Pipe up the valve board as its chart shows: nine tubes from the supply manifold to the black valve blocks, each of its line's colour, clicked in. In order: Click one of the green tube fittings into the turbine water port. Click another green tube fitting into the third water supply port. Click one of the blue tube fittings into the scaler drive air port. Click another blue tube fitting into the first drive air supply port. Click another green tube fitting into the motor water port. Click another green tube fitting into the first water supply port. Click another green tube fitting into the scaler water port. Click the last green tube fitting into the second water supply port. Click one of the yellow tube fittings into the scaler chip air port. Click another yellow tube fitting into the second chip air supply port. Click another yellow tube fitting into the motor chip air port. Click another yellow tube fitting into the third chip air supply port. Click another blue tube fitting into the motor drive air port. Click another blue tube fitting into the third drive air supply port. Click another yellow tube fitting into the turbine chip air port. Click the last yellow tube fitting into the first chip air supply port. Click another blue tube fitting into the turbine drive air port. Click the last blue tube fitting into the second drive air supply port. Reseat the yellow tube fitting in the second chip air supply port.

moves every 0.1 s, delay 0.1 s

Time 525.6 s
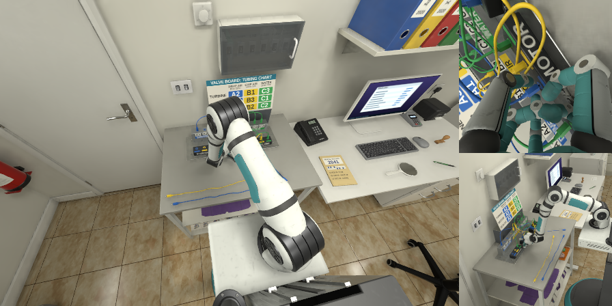C553 R496708422519554582402518512028t500481645i526492608m516521608r488517647l520507593e503578341

R505488502495494501500
R505489501495495501500
R503492501497497501500
hold
hold
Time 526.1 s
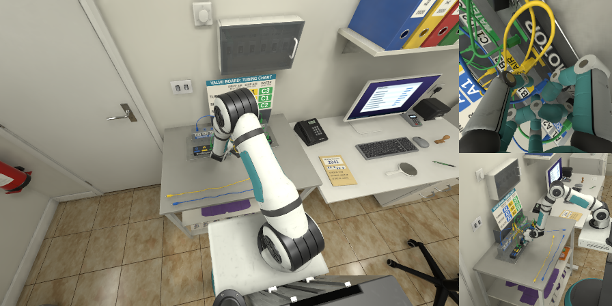C553 R497703423512560579401517503028t500482645i526492608m516521608r488517647l520507593e508571340

Rt500509500r505493500
Rt500513499r506490497
Rr507490496
Rt500505500r509488493
Rt500507498r509488492
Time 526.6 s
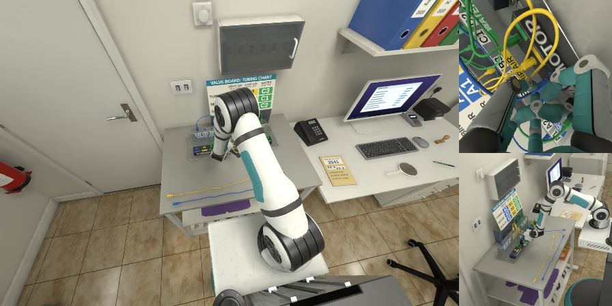C553 R497703423512560579401516503016t500492646i526492608m516521608r492511646l520507593e508571340

Rt500512493r509488492
Rt500517488
Rt500516489r508488492
Rt500516489
Rt500515489
